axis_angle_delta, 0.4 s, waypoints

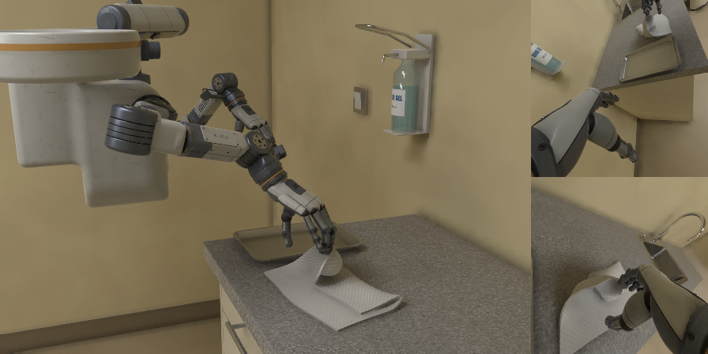R 318 -435 100, 5 -4 -100, 72 -69 7, 65, tips 15 7 124, 21 86 125, 4 87 125, -12 88 122, -27 89 109. L 370 119 171, 1 0 -100, -52 85 -1, 96, tips 15 12 123, 21 -106 124, 4 -106 125, -13 -107 122, -28 -104 102. Camera -112 -1451 532, 31 92 -26, 95 -32 -1

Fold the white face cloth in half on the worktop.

right position: 1.6 -2.9 -0.3; rotation: 0.15 0.05 -0.99 17.0; gripper: 6.4; index: -0.1 -0.1 0.0; middle: 0.1 0.0 0.0; ring: 0.0 0.0 0.0; little: 0.0 0.0 0.0
left position: 0.0 0.0 0.0
